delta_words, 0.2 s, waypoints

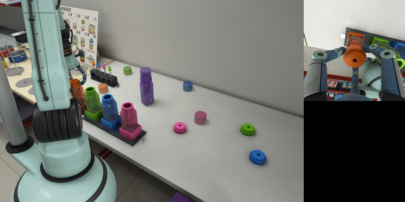R -389 517 868, -1 100 0, 59 1 -80, 49, tips 0 -31 145, 31 13 145, -26 19 145. Base. Camera 671, -3 59 81, 100 5 0

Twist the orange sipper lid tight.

R down 11 tipnear 1 ccw 2 close 14t500516495i477490491m519484491 B500500500
